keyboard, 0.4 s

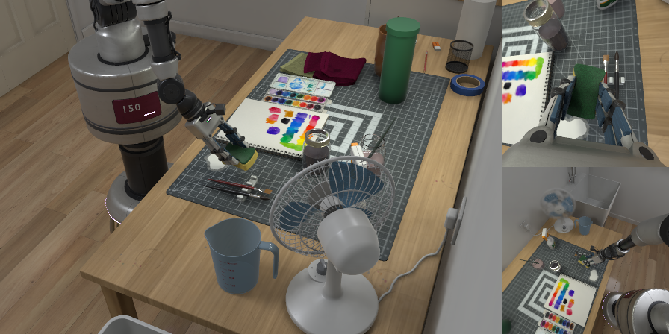R -80 925 1184, 60 80 -6, -51 33 -80, 46. Camera 1032, -2 64 77, 100 4 0

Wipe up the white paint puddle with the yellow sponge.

> a30 f26 w78 k5 q5 j10 x2
